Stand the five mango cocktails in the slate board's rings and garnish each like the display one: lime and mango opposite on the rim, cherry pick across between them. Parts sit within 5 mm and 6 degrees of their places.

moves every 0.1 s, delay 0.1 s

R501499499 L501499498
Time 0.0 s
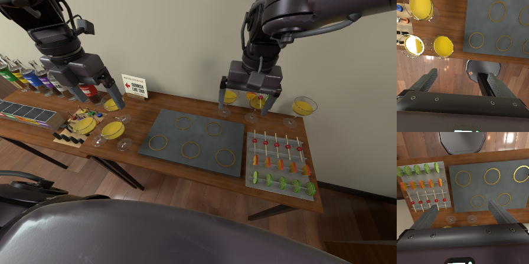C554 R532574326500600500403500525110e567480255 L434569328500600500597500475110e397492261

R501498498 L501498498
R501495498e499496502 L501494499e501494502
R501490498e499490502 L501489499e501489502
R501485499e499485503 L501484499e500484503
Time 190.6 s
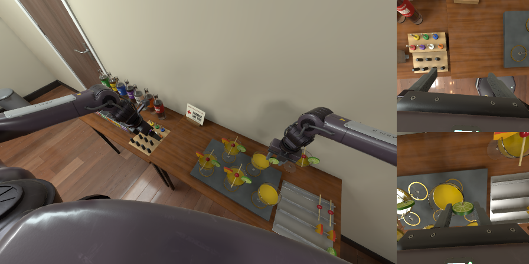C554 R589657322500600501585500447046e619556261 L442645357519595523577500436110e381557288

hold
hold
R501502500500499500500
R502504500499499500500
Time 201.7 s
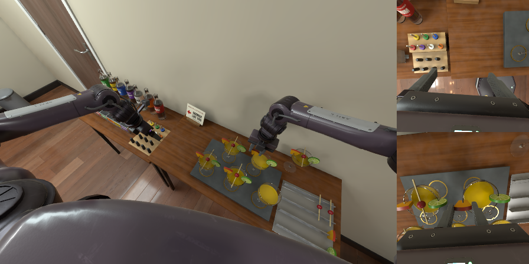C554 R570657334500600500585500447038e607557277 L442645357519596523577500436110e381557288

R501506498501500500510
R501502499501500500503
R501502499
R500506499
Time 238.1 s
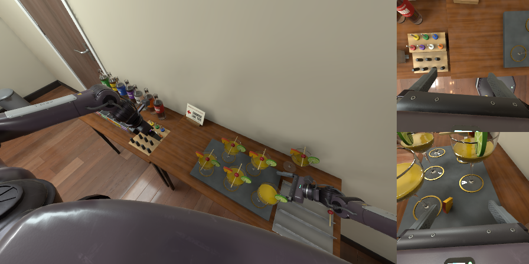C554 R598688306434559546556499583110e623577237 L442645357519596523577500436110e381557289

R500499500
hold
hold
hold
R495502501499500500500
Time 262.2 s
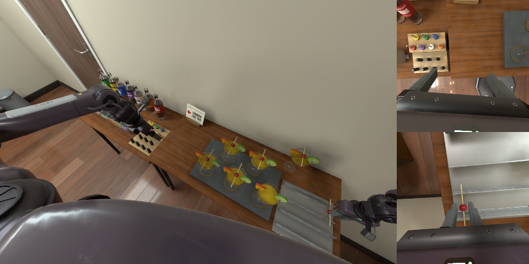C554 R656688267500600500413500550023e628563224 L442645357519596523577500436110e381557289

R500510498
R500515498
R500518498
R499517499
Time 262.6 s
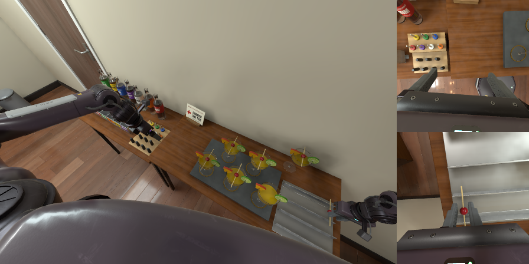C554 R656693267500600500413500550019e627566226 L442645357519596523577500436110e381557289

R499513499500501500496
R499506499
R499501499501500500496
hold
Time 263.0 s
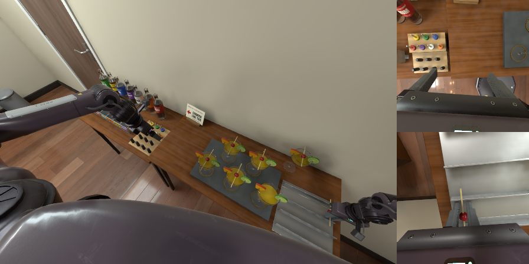C554 R656698267500600500414500551011e626570229 L442645357519596523577500436110e381557289

R499499499500500500497
hold
R499499500500500500497
hold
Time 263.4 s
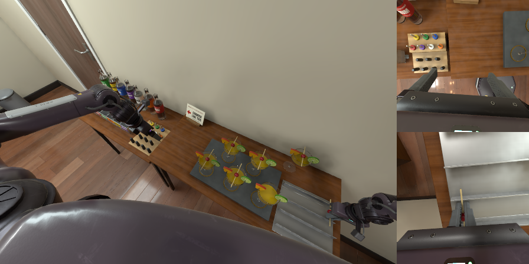C554 R656698267500600500414499551003e626570229 L442645357519596523577500436110e381557289

R500497499
R500487499
R499475499
R499461499500497500506
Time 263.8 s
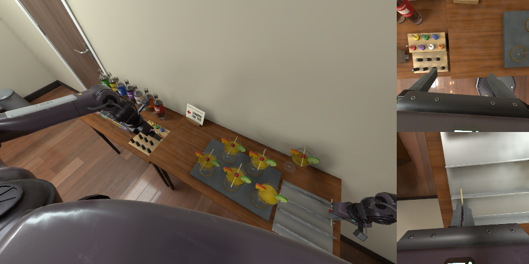C554 R656694267500600500414500551003e626568227 L442645357519596523577500436110e381557289

R499450498500493500500
R499447498500483500500
R499447499500472500500
R499448500500468500500
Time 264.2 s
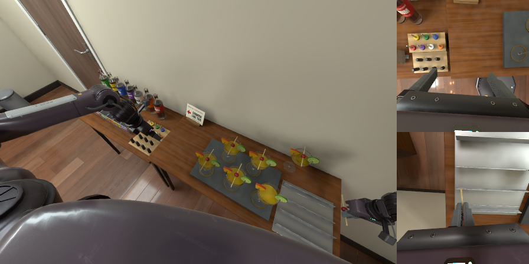C554 R656673267500600501406500533003e629557217 L442645357519596523577500436110e381557289

R499448499500467500500
R498449500499467500500
R497451500499467500500
R491457502500467500500
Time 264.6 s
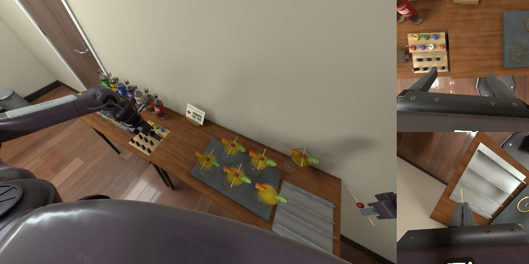C554 R656651267500600500401500484003e628549208 L442645357519596523577500436110e381557289

R483464504500468500500
R475473507500468500500
R468481510500467500500
R460489513500467500500
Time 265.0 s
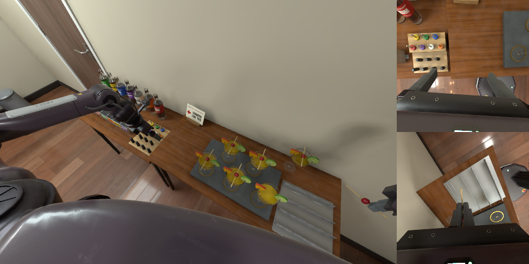C554 R648637270500600500421500439003e626546203 L442645357519596523577500436110e381557289

R454495514500467500500
R451498515500468500500
R451499515500468500500
R450500515500467501500
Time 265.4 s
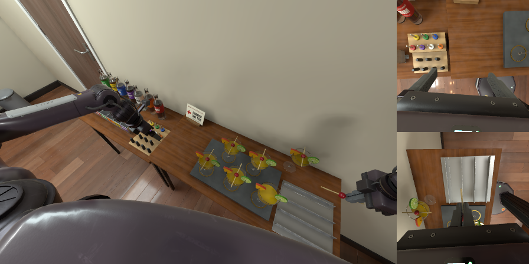C554 R628634277500600501460501408003e627546205 L442645357519596523577500436110e381557289

R450500515500468501500
R451500515500468500500
R452501515500468500500e504509535
R454506514500468500500
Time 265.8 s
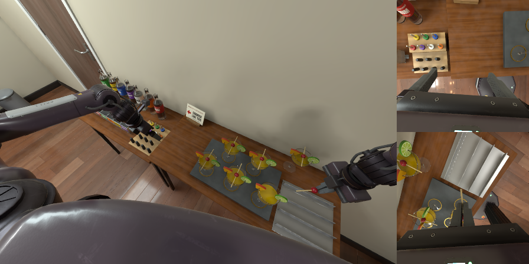C554 R607635284500600500509500400003e629551214 L442645357519596523577500436110e381557289

R459511514501468500500
R463521510500467500500
R468527509500467500500
R474534507500469500500e494515530
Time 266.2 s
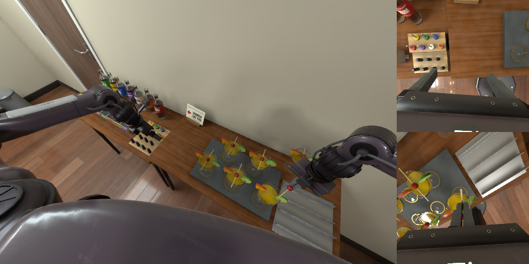C554 R591640290500600500551500414003e629556229 L443646357519596523577500436110e381557289

R479536506501471500500
R486529504501478500500
R492519501500486501500
R497509499500493501500
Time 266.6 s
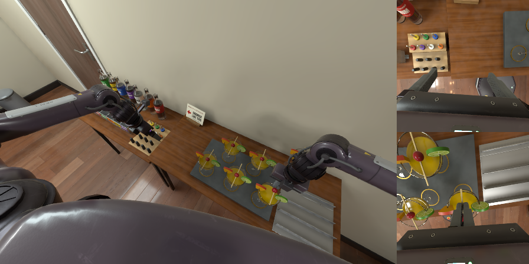C554 R582654293500600500582500442003e627562240 L442645357519596523577500436110e381557288

R499502499
hold
hold
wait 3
R501500499
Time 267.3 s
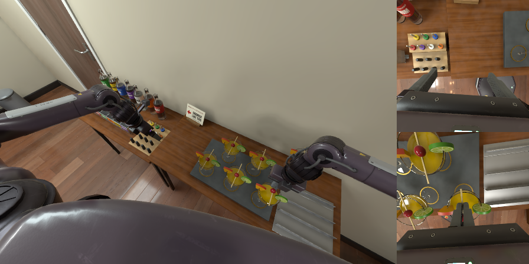C554 R581657293500600500585500447003e626563241 L442645357519596523577500436110e381557289

hold
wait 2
R501504498500500499490
R501509497
R501513498
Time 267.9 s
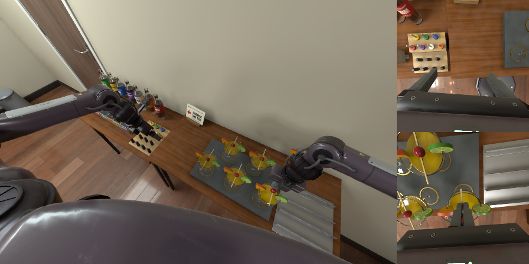C554 R581658293500600500585500447003e626563241 L442645357519596523577500436110e381557289

R500514499
R500512499
R500509499501500500512
R500505498
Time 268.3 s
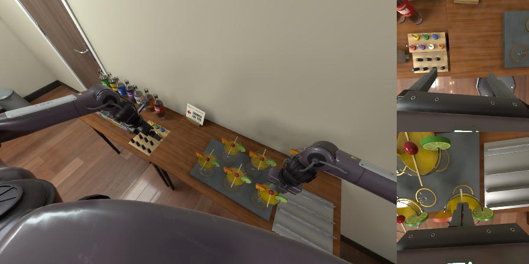C554 R581663293500600500585500447002e626565242 L442645357519596523577500436110e381557289

R500501498
hold
hold
hold
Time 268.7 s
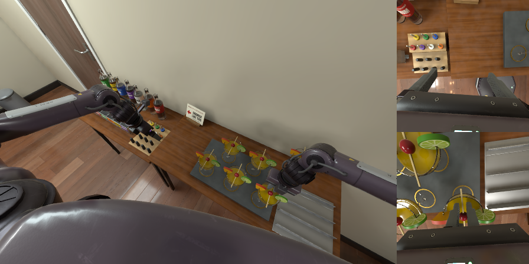C554 R581665293500600500585500447015e626566241 L442645357519596523577500436110e381557289

R500498499
R500489499
R501479499500500500540
R504472496500500500540
R508469491500500500540
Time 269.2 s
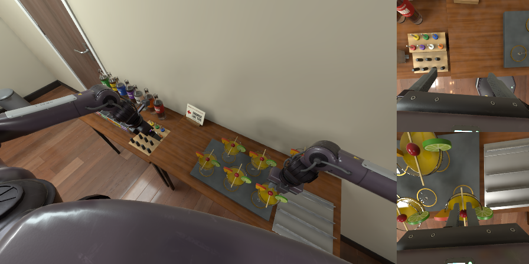C554 R581660293500600500585500447015e626564240 L442645357519596523577500436110e381557289

R518475482500500500540
R529483475500500500540
R535487471500500500540
R536487469500500500540
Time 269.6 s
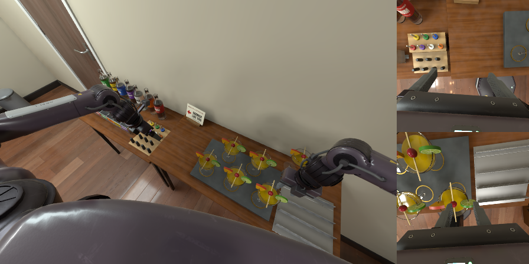C554 R589649286501600501585500447051e629557229 L443646357519596523577500436110e381557288

R533488471500500500540
R529489475500500500540
R520492482499500500533
R511496490
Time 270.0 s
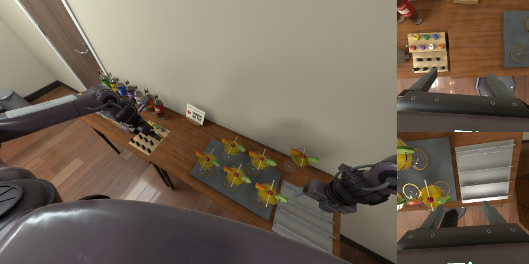C554 R603644274500600501585500447091e628549210 L442645357519596523577500436110e381557289

R505498496500500500500
R501499498
hold
hold
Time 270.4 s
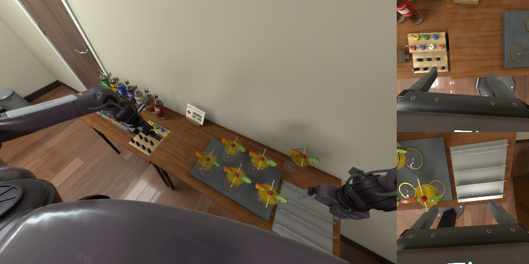C554 R606643272500600500585500447110e628548206 L442645357519596523577500436110e381557289

hold
hold
hold
R499500499
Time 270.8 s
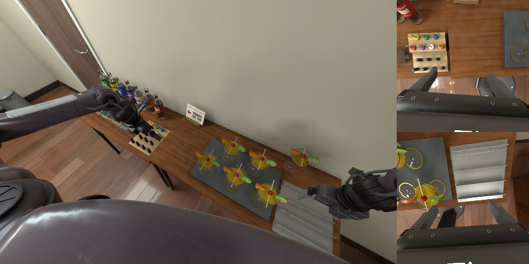C554 R606643272500600500585500447110e628548206 L442645357519596523577500436110e381557289

hold
hold
hold
hold
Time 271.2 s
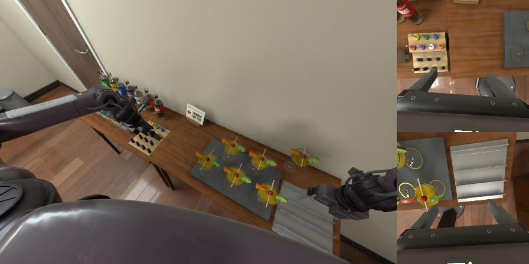C554 R606643272500600500585500447110e628548206 L442645357519596523577500436110e381557289

done
